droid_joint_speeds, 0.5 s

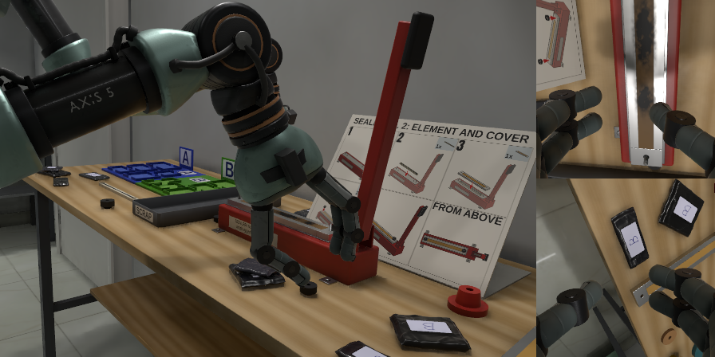R joints -16 11 129 5 -85 6, 428 -276 147, 47 -4 -88, 88 2 47, 36, tips 0 -27 146, 12 26 147, -12 26 147. L joints 25 -7 87 -6 -101 12, 579 190 148, 17 -2 -98, -97 -20 -17, 36, tips 0 27 145, 12 -26 146, -12 -26 146. Torso joints 821. Base. Camera 188 -685 324, 39 90 -19, 92 -39 4

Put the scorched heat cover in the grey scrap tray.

[0.00, 0.00, -0.01, 0.00, 0.00, 0.00, 0.71, 0.000, 0.000, 0.000, 0.000, 0.000, 0.000, 0.000, 0.000, 0.000, 0.00, 0.00, -0.01, 0.00, 0.00, 0.00, 0.71, 0.000, 0.000, 0.000, 0.000, 0.000, 0.000, 0.000, 0.000, 0.000, 0.000, 0.000, 0.000, -0.017]
